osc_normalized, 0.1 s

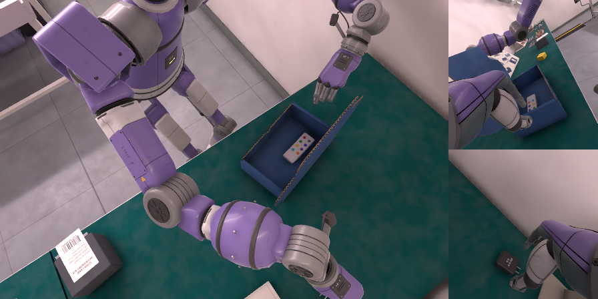R 694 -231 106, -2 1 -100, 100 -9 -2, 41, tips 15 9 124, 15 85 125, 7 44 74, -10 40 66. L 435 162 124, 0 -26 -97, -1 97 -26, 10, tips 15 -29 124, 15 -65 125, 7 -43 74, -10 -40 66. Base. Camera 538 -306 830, -30 25 -92, 80 59 -10

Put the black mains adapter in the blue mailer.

[0.033, 0.005, -0.008, 0.000, -0.001, -0.025, 0.14, 0.000, 0.000, 0.000, 0.000, 0.000, 0.000, 0.000, 0.000, 0.000, 0.000, 0.000, 0.000, 0.000, 0.000, 0.000, 0.000, 0.000, 0.000, 0.79, 0.000, 0.000, 0.000, 0.000, 0.000, 0.000, 0.000, 0.000, 0.000, 0.000, 0.000, 0.000, 0.000, 0.000, 0.000]
